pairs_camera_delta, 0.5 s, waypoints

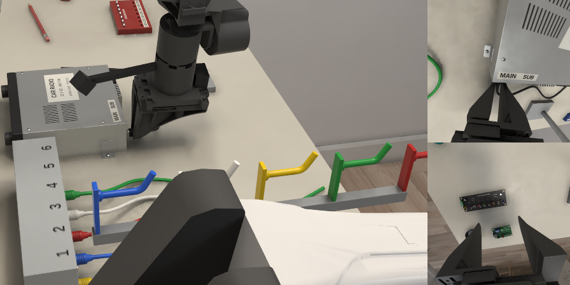R 145 272 500, -10 82 56, -27 -56 78, 75. L -115 -20 1064, -16 69 71, -25 -72 65, 12. Camera 1415, 6 -82 -56

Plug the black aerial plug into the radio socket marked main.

L: position x=-5 y=+1 z=-2 rotation rx=+7.2 ry=-0.2 rz=+1.1 grip=-10
